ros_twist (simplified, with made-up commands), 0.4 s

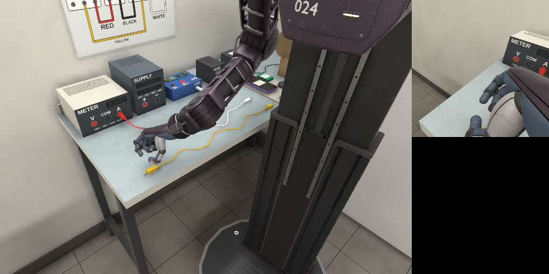R 247 -311 849, 53 -1 -85, 12 -99 8, 11, tips 14 23 90, 15 56 92, 5 36 62, -8 33 56, -18 33 50. Base. Camera 528 128 1322, -60 -50 -62, -65 76 2

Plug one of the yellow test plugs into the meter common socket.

twist: {linear: {x: -0.106, y: -0.021, z: -0.064}, angular: {x: 0.17, y: 0.08, z: -0.58}}
gripper: {position: 0.010}
thumb: {thumb_x: 0.000, thumb_y: 0.000, thumb_z: 0.000}
index: {index_x: 0.000, index_y: 0.000, index_z: 0.000}
middle: {middle_x: 0.000, middle_y: 0.000, middle_z: 0.000}
ring: {ring_x: 0.000, ring_y: 0.000, ring_z: 0.000}
little: {little_x: 0.000, little_y: 0.000, little_z: 0.000}
cmd_vel: {linear: {x: 0.000, y: 0.000}, angular: {z: 0.000}}
